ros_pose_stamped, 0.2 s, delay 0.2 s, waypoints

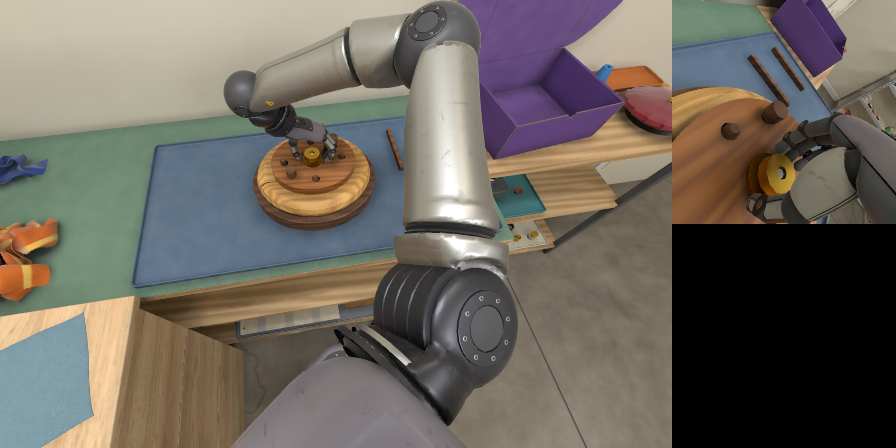R 451 -329 117, 0 0 -100, -53 -85 0, 44, tips 13 11 104, 18 68 105, 3 68 105, -10 68 103. Base. Head -45 61. Camera 98 -48 608, 34 -35 -87, -71 -70 0
pose: {position: {x: 0.4509, y: -0.3292, z: 0.1173}, orientation: {x: -0.962, y: 0.274, z: -0.002, w: 0.001}}
gripper: {position: 0.0439}
thumb: {thumb_x: 0.0127, thumb_y: 0.0112, thumb_z: 0.1042}
index: {index_x: 0.0179, index_y: 0.0676, index_z: 0.1049}
middle: {middle_x: 0.0035, middle_y: 0.0678, middle_z: 0.1054}
ring: {ring_x: -0.0103, ring_y: 0.0684, ring_z: 0.1026}
base: {forward: 0.0000, left: 0.0000, turn_left: 0.000}
head: {pan: -0.789, tilt: 1.061}

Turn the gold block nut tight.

pose: {position: {x: 0.4510, y: -0.3293, z: 0.1171}, orientation: {x: -0.999, y: -0.032, z: -0.001, w: 0.000}}
gripper: {position: 0.0447}
thumb: {thumb_x: 0.0129, thumb_y: 0.0109, thumb_z: 0.1042}
index: {index_x: 0.0179, index_y: 0.0679, index_z: 0.1052}
middle: {middle_x: 0.0035, middle_y: 0.0683, middle_z: 0.1054}
ring: {ring_x: -0.0103, ring_y: 0.0686, ring_z: 0.1026}
head: {pan: -0.787, tilt: 1.061}
